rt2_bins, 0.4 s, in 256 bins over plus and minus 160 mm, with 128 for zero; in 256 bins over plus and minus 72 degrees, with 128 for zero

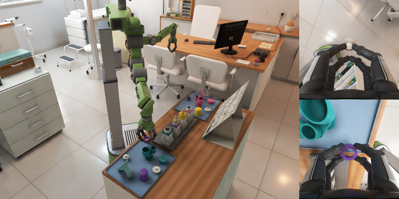R 35 -758 59, 0 -1 -100, -73 69 0, 22, tips 20 -19 145, 18 19 146, -18 19 145, -18 -20 145. L 588 450 122, 0 0 -100, 97 -26 0, 10, tips 18 13 146, 18 -13 146, -18 -4 146, -18 7 146. Base. Camera -158 -1679 952, 19 82 -55, 97 -23 -1

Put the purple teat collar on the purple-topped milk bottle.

0 188 147 190 128 128 184 243 128 135 123 128 119 119 128 119 120 128 137 120 128 128 128 128 128 128 255 128 128 128 127 128 128 128 128 128 128 128 128 128 128 128
